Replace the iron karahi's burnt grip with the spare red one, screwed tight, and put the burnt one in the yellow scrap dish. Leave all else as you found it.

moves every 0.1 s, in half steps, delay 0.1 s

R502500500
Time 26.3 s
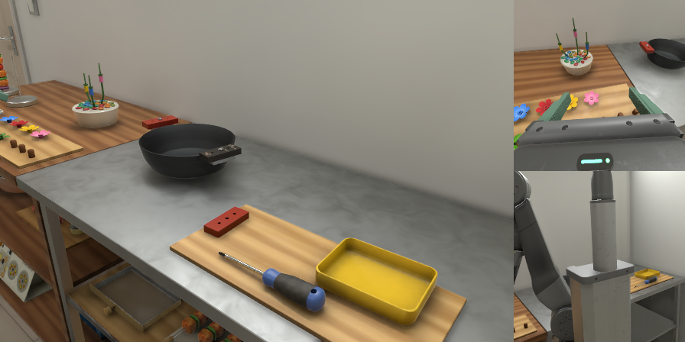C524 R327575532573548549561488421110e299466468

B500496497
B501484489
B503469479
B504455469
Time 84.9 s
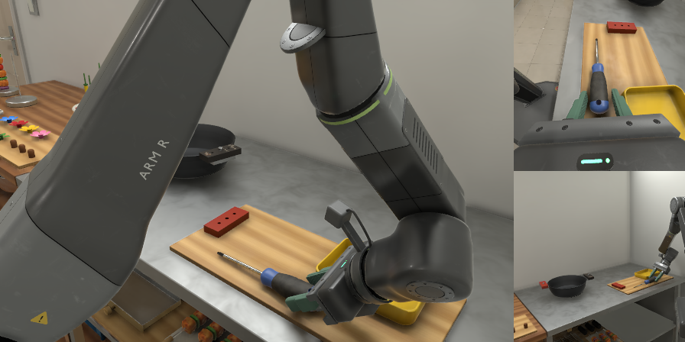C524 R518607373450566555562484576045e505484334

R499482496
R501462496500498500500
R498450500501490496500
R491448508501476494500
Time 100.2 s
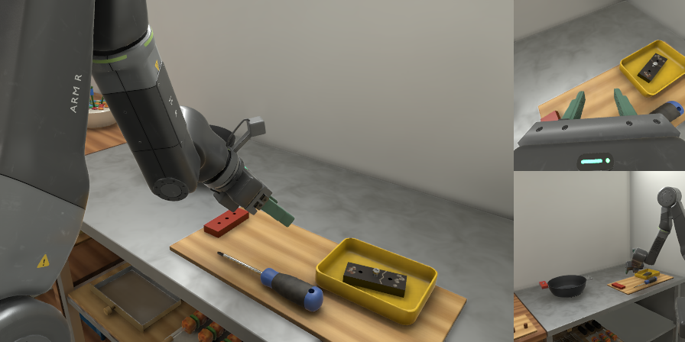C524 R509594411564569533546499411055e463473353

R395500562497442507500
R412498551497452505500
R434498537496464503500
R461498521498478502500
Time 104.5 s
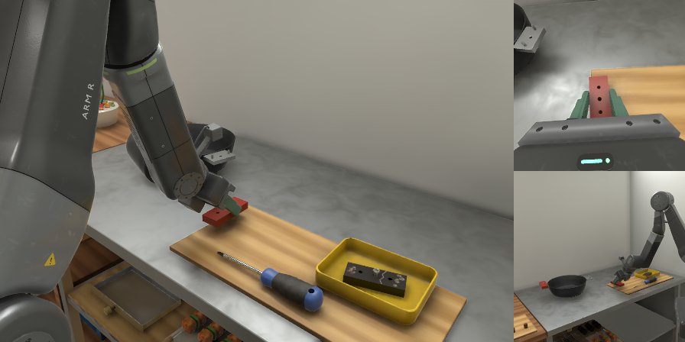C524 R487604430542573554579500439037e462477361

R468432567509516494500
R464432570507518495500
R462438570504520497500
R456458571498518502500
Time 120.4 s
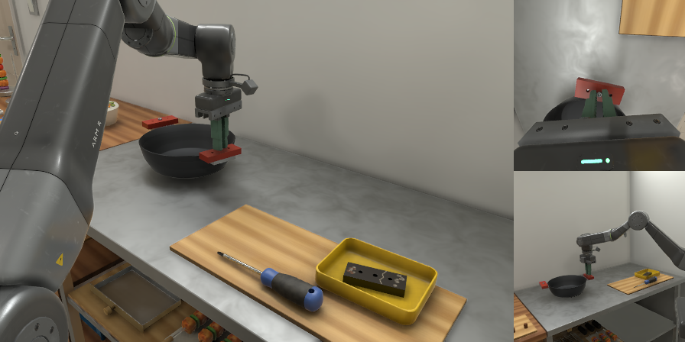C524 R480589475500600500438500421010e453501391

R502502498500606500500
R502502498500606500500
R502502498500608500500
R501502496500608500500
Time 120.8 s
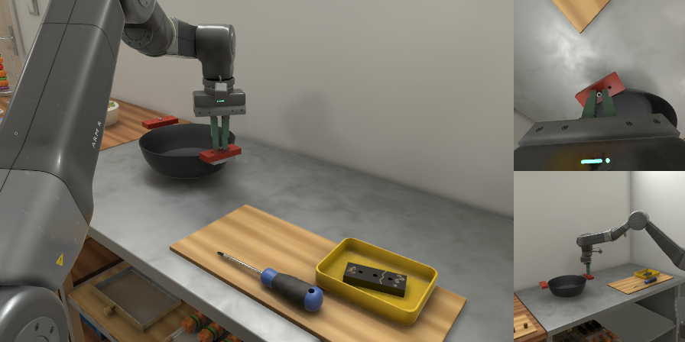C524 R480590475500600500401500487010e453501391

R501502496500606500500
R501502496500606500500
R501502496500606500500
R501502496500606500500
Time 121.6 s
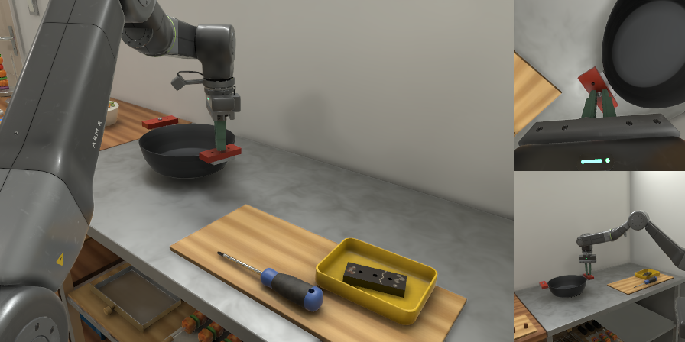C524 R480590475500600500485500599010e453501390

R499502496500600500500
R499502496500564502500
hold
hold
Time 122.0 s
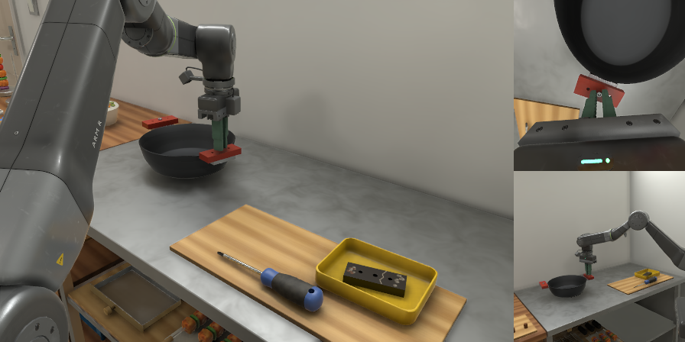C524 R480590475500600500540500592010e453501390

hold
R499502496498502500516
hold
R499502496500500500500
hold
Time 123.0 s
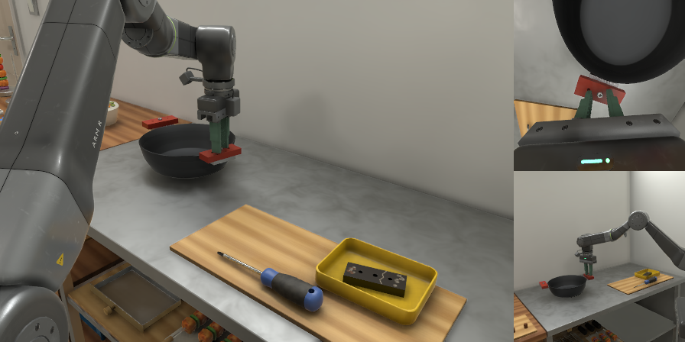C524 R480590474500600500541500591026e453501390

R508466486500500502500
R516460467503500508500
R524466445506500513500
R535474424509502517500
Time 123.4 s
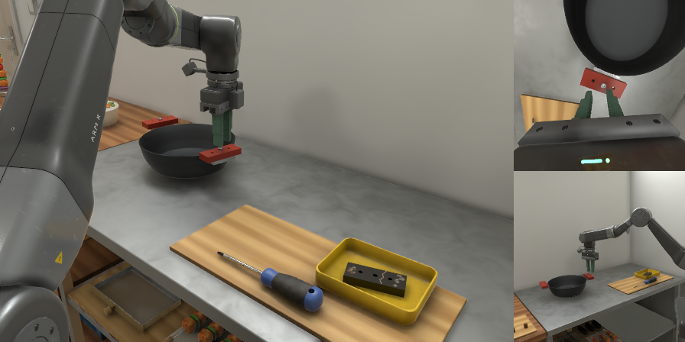C524 R481585471498600501541500591026e455497387

R538486410510502519500
R539500403510502521500
R537508402510502521519
R537512404510504521500
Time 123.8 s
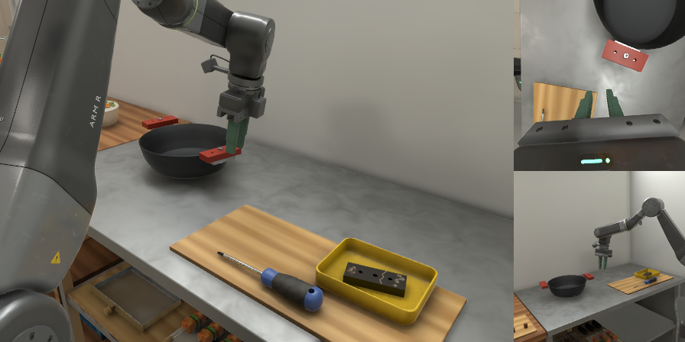C524 R490582451482598509542499591026e461485373

R537514404512504520500
R537514404512504520500
R537514404511504518500
R537512404513506516500
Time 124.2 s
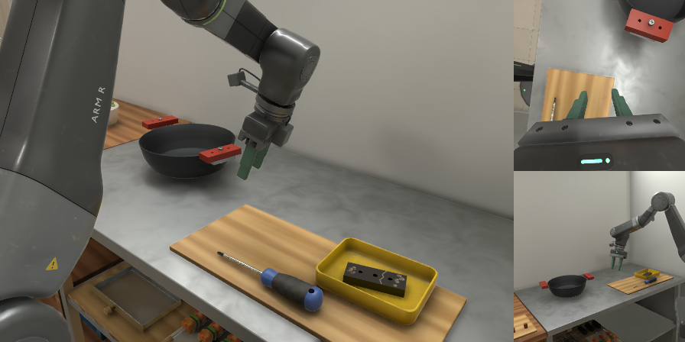C524 R498585431468593519545498589045e468478360

R537510404513506516500
R535508402513506516500
R535510402513506516500
R535512404515506514500
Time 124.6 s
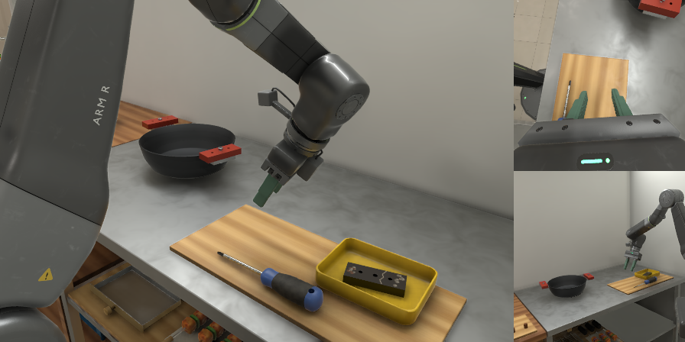C524 R506588410459586530550494586045e476475349

R535512404515508514500
R535514404515508514500
R535514404517508515500
R536512406517508513500
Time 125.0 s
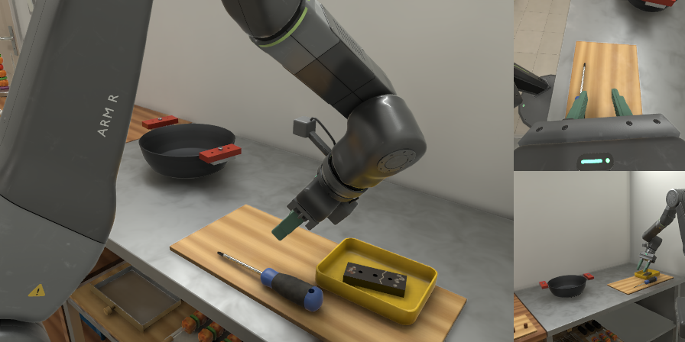C524 R514591390453577542556489582045e484474340

R534510408516508511500
R526508422514508510500
R519506440511506506500
R510502466507504503500
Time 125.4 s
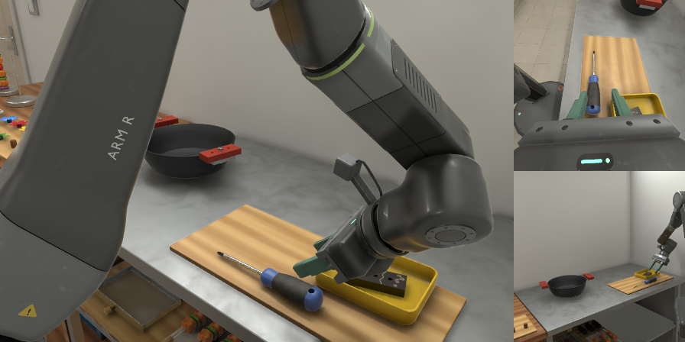C524 R520593372450568554562485577045e495477331

R501502486
R497500496
hold
hold
hold
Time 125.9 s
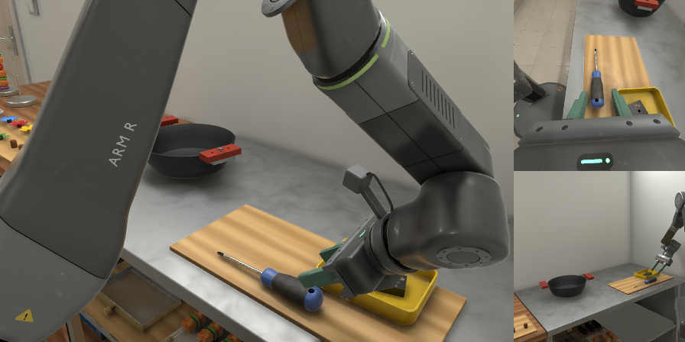C524 R521593369450566555563484576045e498477328

hold
hold
R496498501
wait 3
R494514501
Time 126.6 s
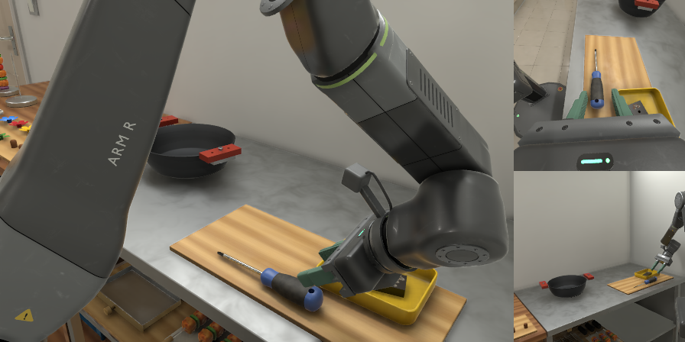C524 R521593370450566555563484576045e497477328

R491530506502500500500
R487540508
R487544508500502500500
R489540508
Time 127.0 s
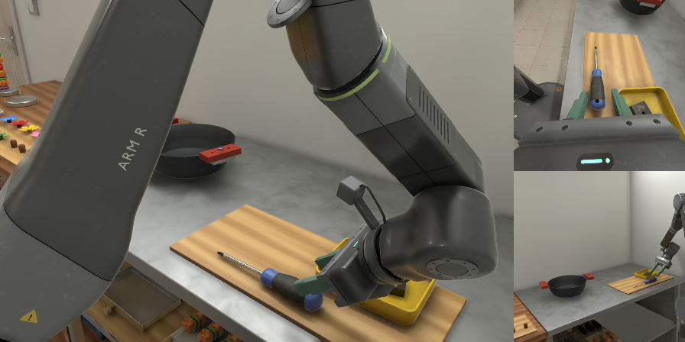C524 R520598370450566556563483576045e501480330

R493534505
R494524503
R496518501
hold
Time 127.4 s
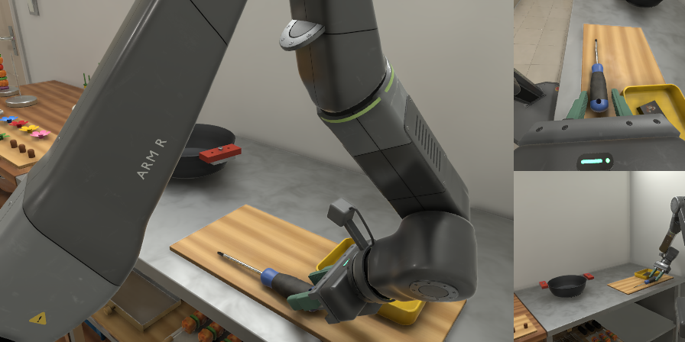C524 R518606372450566556563484576045e505484333

R498502498
R498498498500500500460
R498498498500500500460
R498498498500500500460
hold
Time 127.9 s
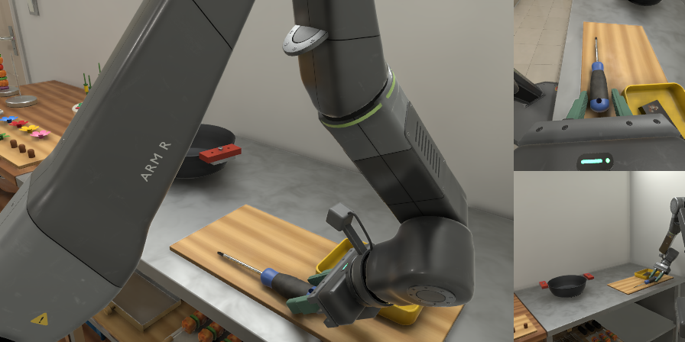C524 R518608372450566556563484576045e506485333

hold
R498500498500500500490
R498500498500500500490
R498500498500500500490
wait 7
R498484502502498498500
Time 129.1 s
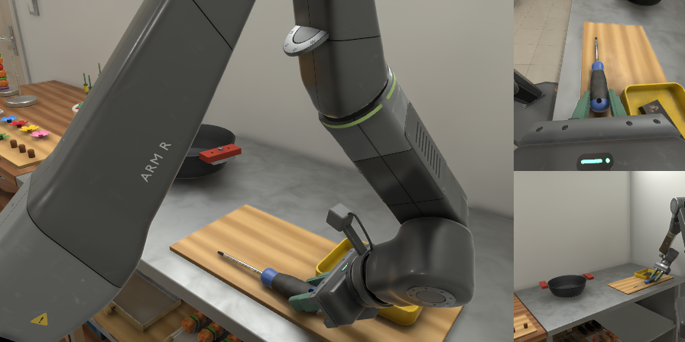C524 R518608372450566556563484576033e506485333

R497466507503494495500
R492450522510484488500
R485442539517472481500
R480438559526458473500
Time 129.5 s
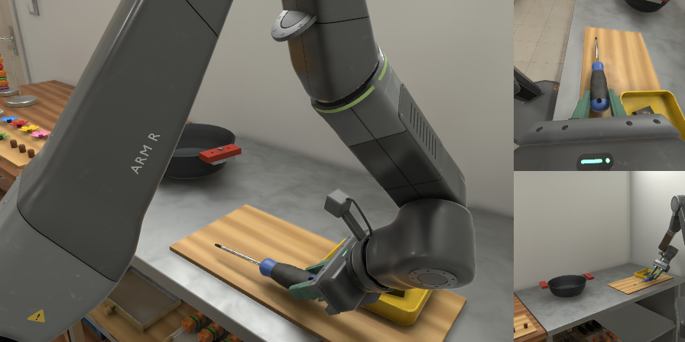C524 R518602374450566555558479578033e501481333

R477436573532448466500
R476438580534444463500
R476440582536442463500
R479442583536444461500
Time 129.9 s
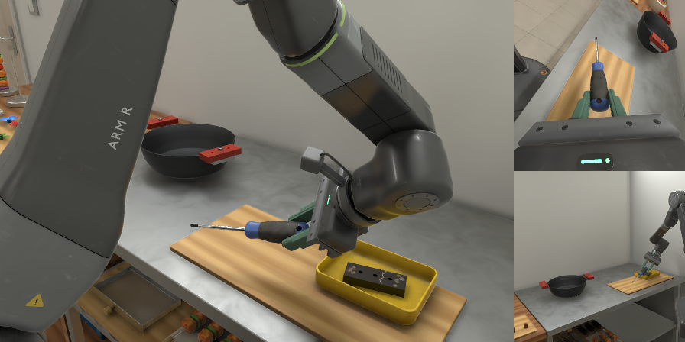C524 R513589389447568551520452585033e490476337

R481442583536444461500
R483440582536446461500
R483440584536446463500
R481440583536446463500
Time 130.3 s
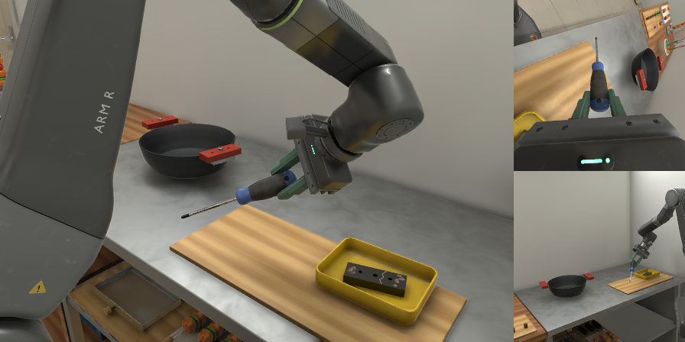C524 R509577407447571546469433568033e481473341

R479440583536444461500
R478440581536444461500
R479440583536446461500
R481440583536446463500
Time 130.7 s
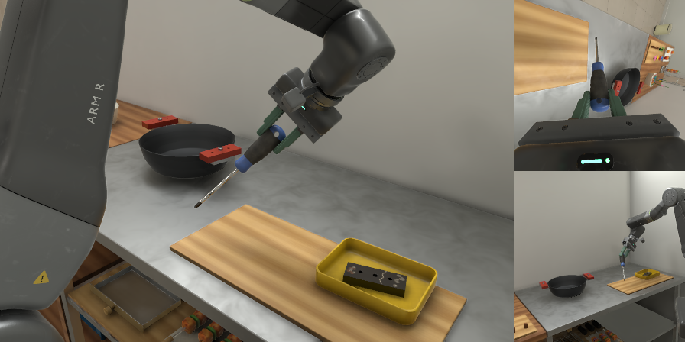C524 R505564426449575543429436529033e475473346

R481440583536446463500
R481442585536448463500
R481442585536448461500
R481442583536448461500
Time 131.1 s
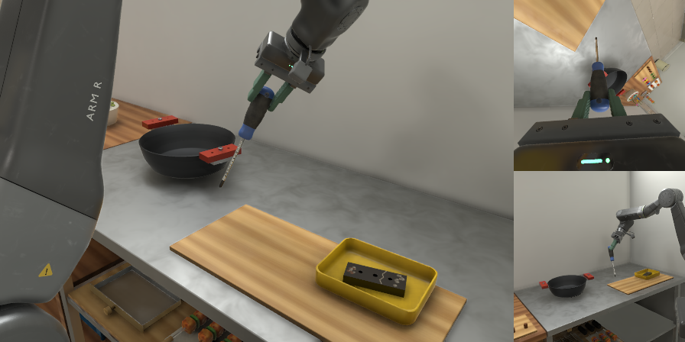C524 R501552444454578543411458481033e471474351

R480442581536450463500
R482450568531458468500
R485460552524466473500
R491474528514480485500
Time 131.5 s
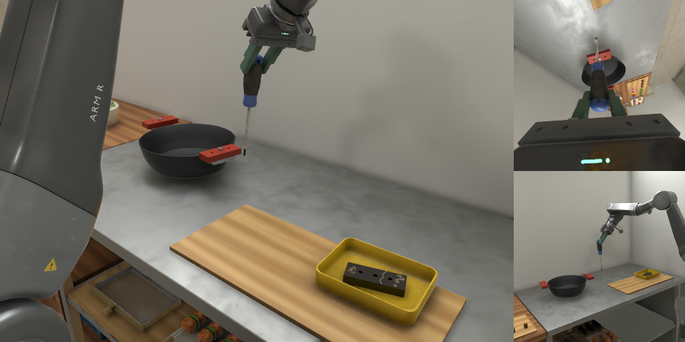C524 R498541461459579546418491443033e469477358

hold
hold
hold
hold
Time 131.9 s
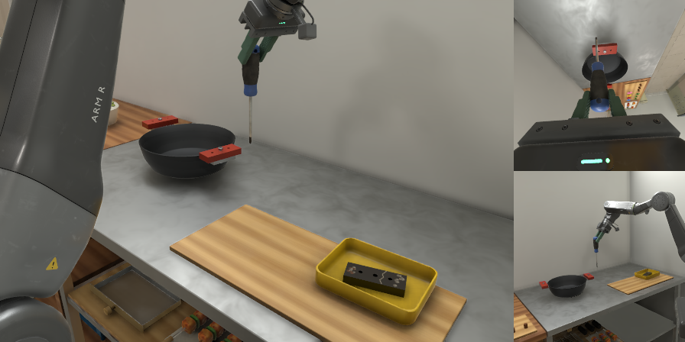C524 R496538465460579547423500436033e468478360

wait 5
R499498496
hold
hold
hold
R487500506500500500507
R470504516
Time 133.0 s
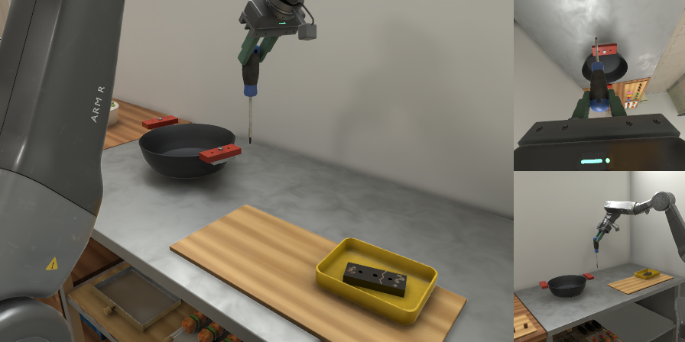C524 R497538465460579547423500436033e468478359

R456506524
R450506527
R448508528
R450510525502500500500
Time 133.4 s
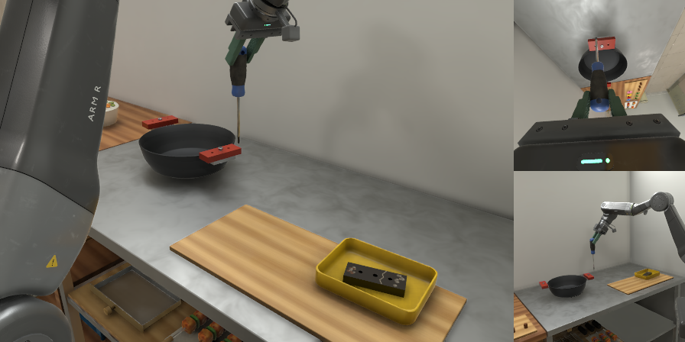C524 R489539470460579547423500436033e465478362

R459510520
R472512513
R487514506
R494514501
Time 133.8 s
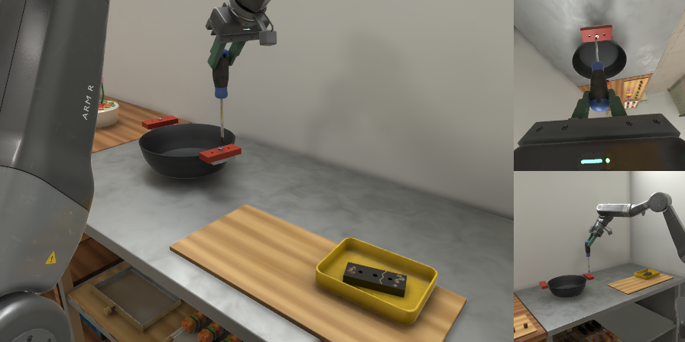C524 R480542475461579548423500436033e462479364

R498512498
R500508498
hold
hold
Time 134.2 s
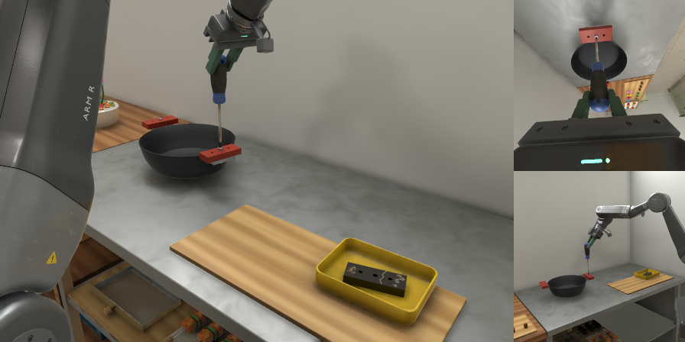C524 R479545475460578548423500436033e462479365

R499502496488500490508
R501502496478500482500
R500502498473500476500
R501502496473500476500
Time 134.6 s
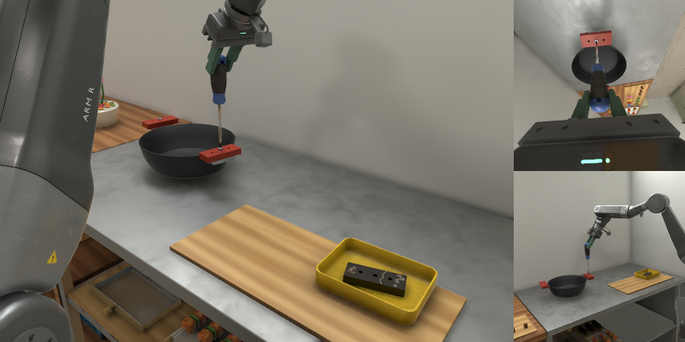C524 R479545475465584541423500436034e461480367

R501502496471502477500
R501502496471502477500
R501502496473500476500
R501502496473500476500
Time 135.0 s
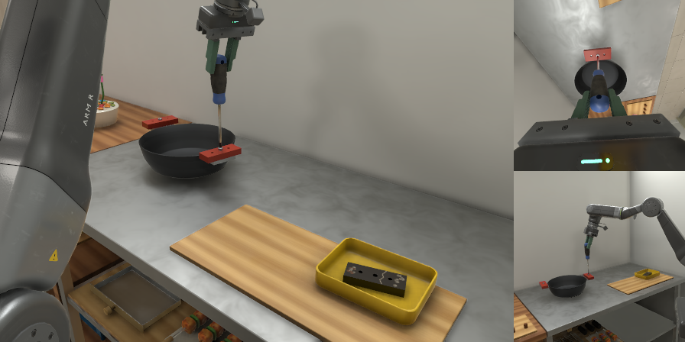C524 R479545475481595523423500436034e457485374

R501502496473500476500
R501502496474500478500
R501502496481500485500
R501502496490500492500
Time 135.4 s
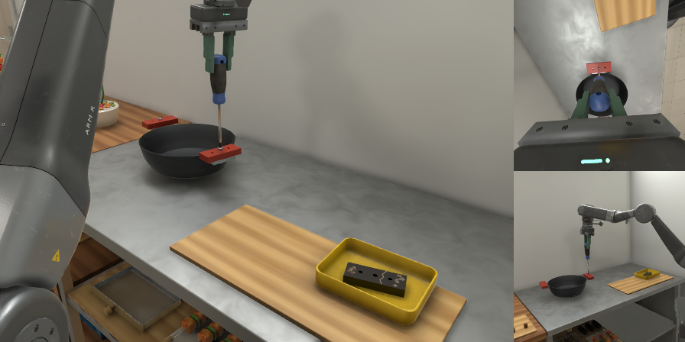C524 R479545475496600504423500436034e454493383

hold
hold
hold
R500502498500544500490
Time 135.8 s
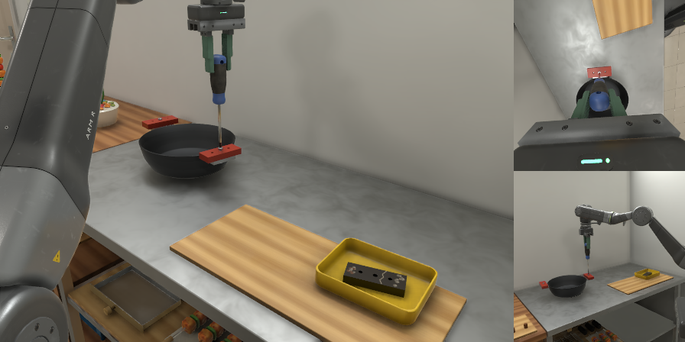C524 R480545474500600500423500436033e453495386

R500502498500588500500
R500502498500608502500
R502502498500612502500
R500502498500612500500
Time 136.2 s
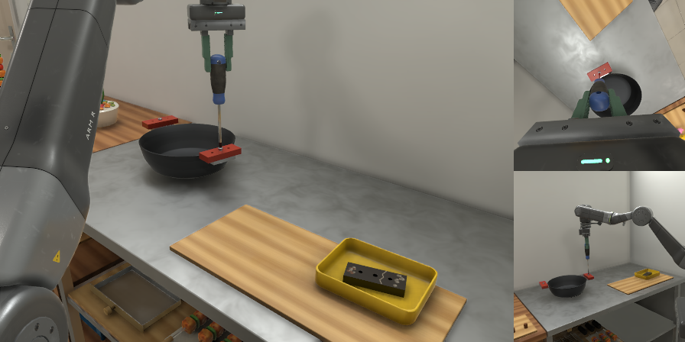C524 R479545474500600500402500482033e453495386

R500502498500612500500
R500502498500610500500
R502502498502610500500
R502502498500612500500
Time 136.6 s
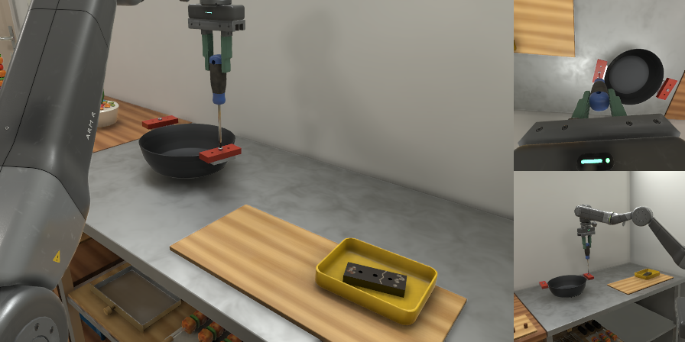C524 R479545474500600500419500559033e453496386

R502502498500612500500
R502502498500612500500
R499502496500612500500
R502502498500612500500
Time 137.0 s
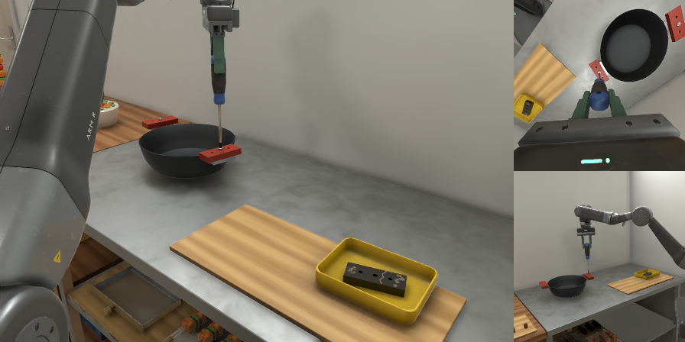C524 R479545475500600500488500599033e453496386

R502502498500610500500
R502502498500610500500
R501502496500612500500
R502502498500612500500
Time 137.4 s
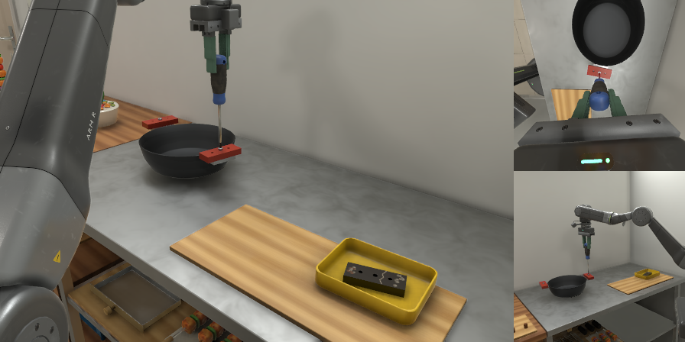C524 R479545475500600500563500577033e453495386

R502502498500604500500
R500502498500566500500
R499502496500526500500
hold
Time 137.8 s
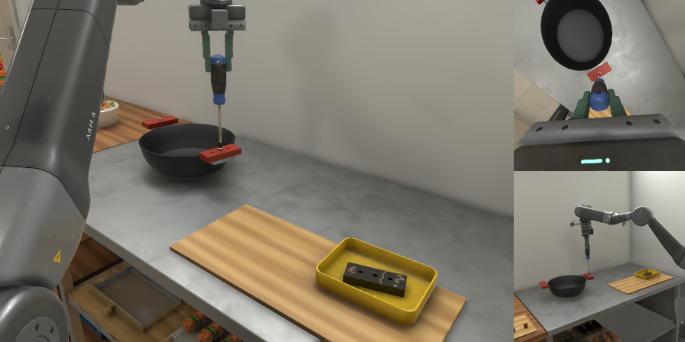C524 R479545475500600500597500522033e453495386

hold
R502494498
R500488500498492500500
R500488498500456500500
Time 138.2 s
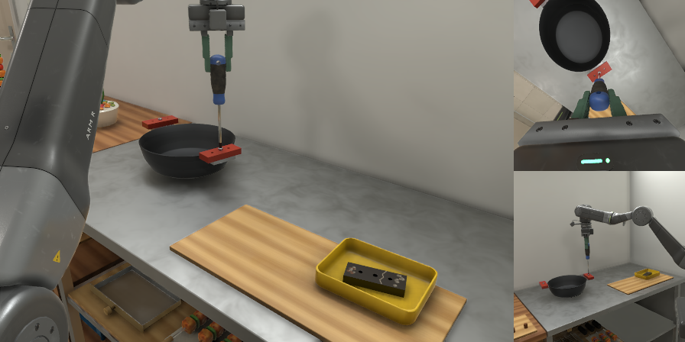C524 R479545475500600500598500518033e453495386

R499494496500416500500
R499496496500398500500
R500498498500394502500
R499498496500394502500
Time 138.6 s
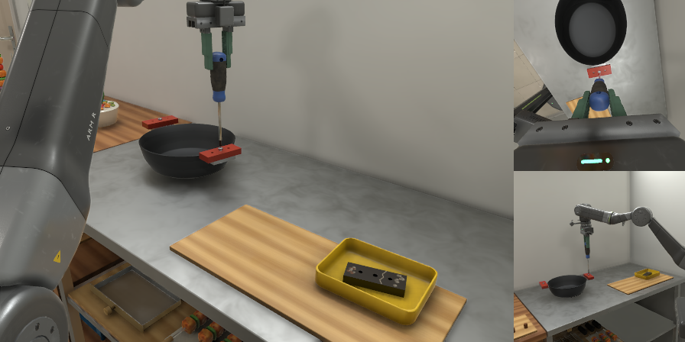C524 R479544475501600500578500563033e453496386

R501498496500394500500
R499498496500394500500
R499498496500394500500
R501498496500394500500
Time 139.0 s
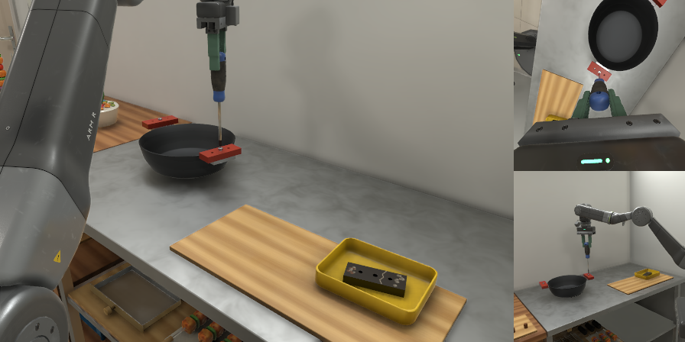C524 R479544475500600500510500599033e453496386

R501498496500394500500
R501498496500394500500
R501498496500392500500
R501498496500392500500
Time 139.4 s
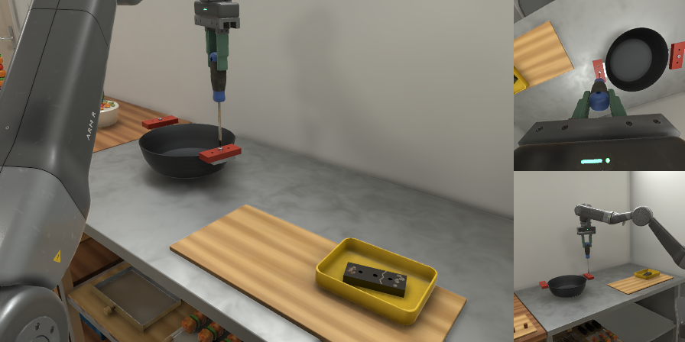C524 R479544474500600500437500578033e453495386

R502500498500394500500
R502498498500394500500
R502498498500394500500
R502498498500394500500
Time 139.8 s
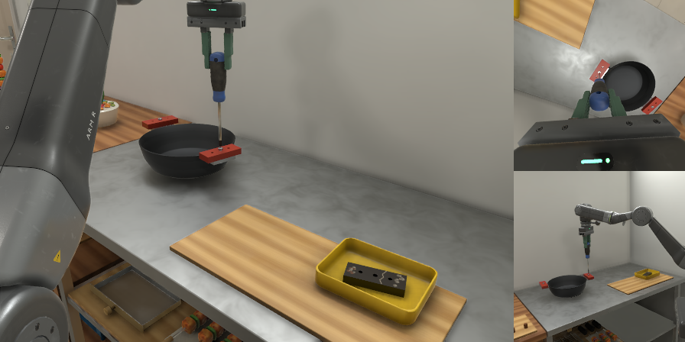C524 R480544474500600500401500511033e453495386

R502498498500394500500
R502498498500392500500
R502498498500392500500
R500498498500394500500
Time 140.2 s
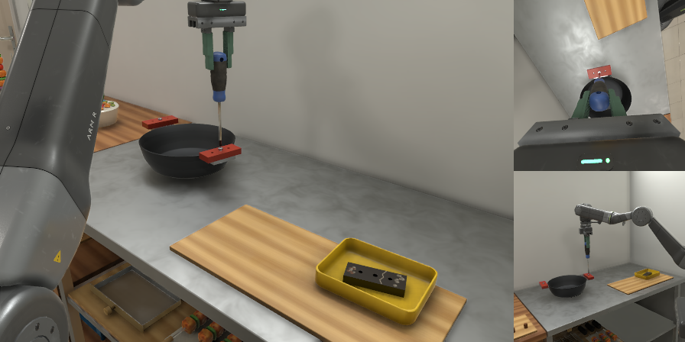C524 R480544474500600500422500437033e453496386

R500498500502394500500
R500498500502394500500
R500500498500400500500
R500506498500436500500
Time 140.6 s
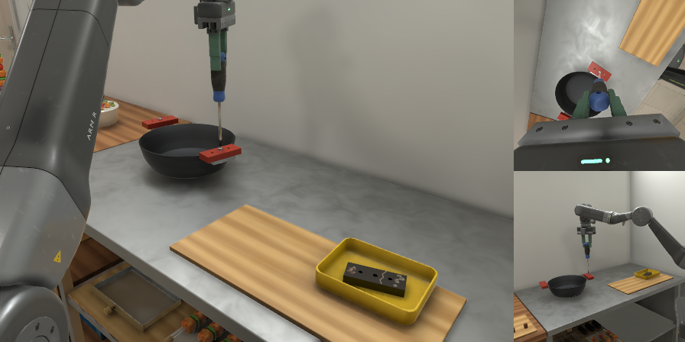C524 R480544475500600500489500401033e453496386

R500510498
R501508496
R501504496500500500500
R502502498
